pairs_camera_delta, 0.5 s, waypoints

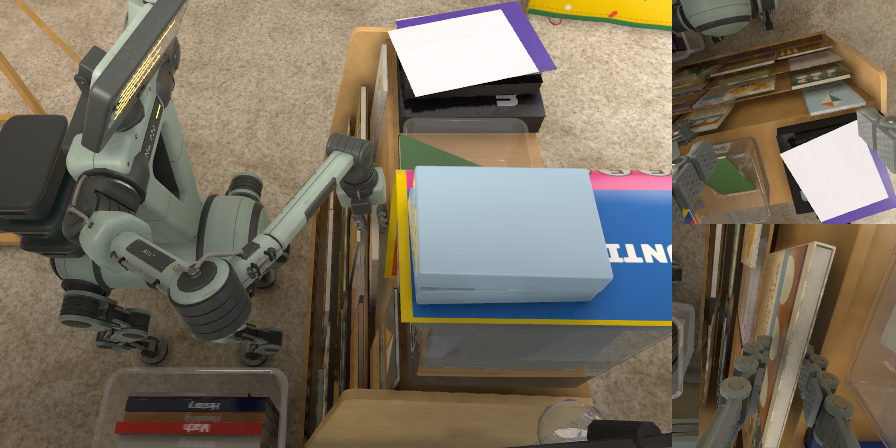R 76 3 1076, 22 50 84, 98 -8 -20, 25. L -41 -468 915, 4 51 86, 3 -86 51, 116. Camera 1739, -4 -51 -86

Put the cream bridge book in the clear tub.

R: position x=+0 y=+2 z=+3 rotation rx=+0.0 ry=-0.1 rz=+0.1 grip=-25 | L: position x=+1 y=+0 z=+0
